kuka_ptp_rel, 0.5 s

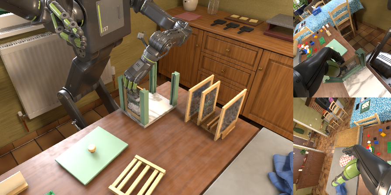R joints 19 126 6 119 -104 62 -7, 462 -431 595, 96 14 -22, 3 -90 -44, 96, tips 15 -12 123, 21 106 124, 4 106 125, -13 107 122, -28 104 102. L joints 63 5 -74 96 88 -79 -23, 294 -120 186, -17 14 -98, 37 93 7, 2, tips 18 -39 125, 21 -57 123, 6 -55 123, -13 -58 122, -27 -60 109. Torso joints 455. Base. Camera 781 -734 720, -45 66 -60, 83 56 -1

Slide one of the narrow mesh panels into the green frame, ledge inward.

L: PTP_REL {A1 1.05, A2 -0.21, A3 0.82, A4 0.51, A5 0.85, A6 -0.83, A7 1.00}
L: GRIP(23.9)
L: SET_thumb({thumb_x -1.9, thumb_y 35.8, thumb_z 9.7})
L: SET_index({index_x 1.2, index_y -23.8, index_z 6.7})
L: SET_middle({middle_x -0.3, middle_y -20.8, middle_z 6.8})
L: SET_ring({ring_x 0.0, ring_y -10.2, ring_z 0.0})
L: SET_little({little_x -0.1, little_y -8.6, little_z 0.0})
